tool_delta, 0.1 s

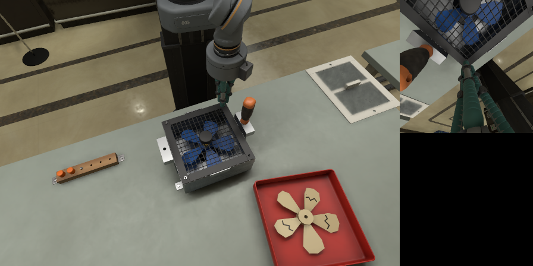R 50 571 450, 0 100 0, -94 0 -34, 8. Base. Camera 687, -4 86 50, 100 4 0

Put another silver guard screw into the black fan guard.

R500499503499500500498
